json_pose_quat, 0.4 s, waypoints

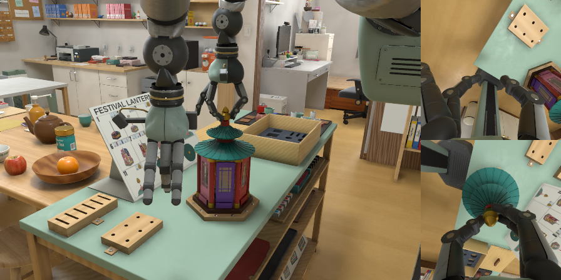R 450 -18 1072, -1 0 -100, 91 42 -1, 19, tips 0 -19 144, 23 10 145, 0 18 146, -23 78 145. L 419 300 1022, 0 1 -100, 47 -88 -1, 33, tips 0 26 144, 23 -103 129, 0 -24 147, -23 -103 129. Base. Camera 78 792 1310, 43 -84 -33, -89 -46 1
{"right": {"position": [0.450, -0.018, 1.072], "rotation": [0.003, -0.538, -0.843, 0.003], "gripper": 0.019, "thumb": [0.000, -0.019, 0.144], "index": [0.023, 0.010, 0.145], "middle": [0.000, 0.018, 0.146], "ring": [-0.023, 0.078, 0.145]}, "left": {"position": [0.419, 0.300, 1.022], "rotation": [0.004, -0.971, -0.241, -0.002], "gripper": 0.033, "thumb": [0.000, 0.026, 0.144], "index": [0.023, -0.103, 0.129], "middle": [0.000, -0.024, 0.147], "ring": [-0.023, -0.103, 0.129]}, "base": [0.000, 0.000, 0.000]}

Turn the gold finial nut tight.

{"right": {"position": [0.450, -0.018, 1.071], "rotation": [0.002, -0.538, -0.843, 0.003], "gripper": 0.021, "thumb": [0.000, -0.020, 0.144], "index": [0.023, 0.011, 0.145], "middle": [0.000, 0.019, 0.146]}, "left": {"position": [0.419, 0.301, 1.022], "thumb": [0.000, 0.026, 0.145], "middle": [0.000, -0.025, 0.146], "ring": [-0.023, -0.102, 0.129]}}
